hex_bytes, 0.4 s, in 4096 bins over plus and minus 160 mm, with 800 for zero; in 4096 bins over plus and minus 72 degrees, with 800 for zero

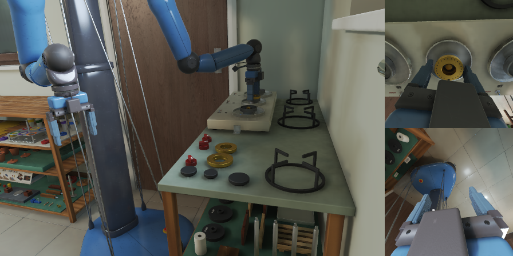R -361 255 749, 0 100 0, -73 0 -68, 94. L 275 296 1289, 0 100 0, -52 0 -86, 75. Base. Camera 384, -2 32 95, 100 7 0

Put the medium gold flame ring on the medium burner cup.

80080080080080080000080F88F71F80080080034E800800800
